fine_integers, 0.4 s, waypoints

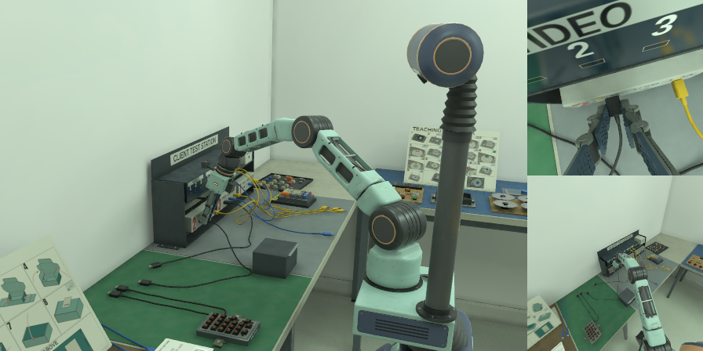R 698 -319 892, 37 0 -93, 0 -100 0, 20. Base. Camera -47 1264 1536, 31 -91 -27, -95 -33 2
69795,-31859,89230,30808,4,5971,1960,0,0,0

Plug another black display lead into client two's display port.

69628,-31840,89296,30841,-10,5826,3460,-30,-34,-6
